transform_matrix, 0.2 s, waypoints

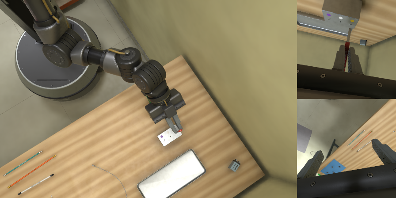R 519 93 1140, 0 0 -100, 0 100 0, 110. L 511 680 917, 67 42 -61, -53 85 0, 9. Camera 554 592 1732, -17 0 -99, 1 100 0
right matrix: -1.000 0.000 0.000 0.519 0.000 1.000 0.000 0.093 0.000 0.000 -1.000 1.140; gripper: 0.110
left matrix: -0.518 -0.534 0.668 0.511 -0.330 0.846 0.420 0.680 -0.789 -0.002 -0.614 0.917; gripper: 0.009

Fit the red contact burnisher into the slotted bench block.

right matrix: -1.000 -0.001 0.000 0.519 -0.001 1.000 0.000 0.093 0.000 0.000 -1.000 1.140
left matrix: -0.519 -0.533 0.668 0.511 -0.328 0.846 0.420 0.681 -0.789 -0.001 -0.614 0.914; gripper: 0.000
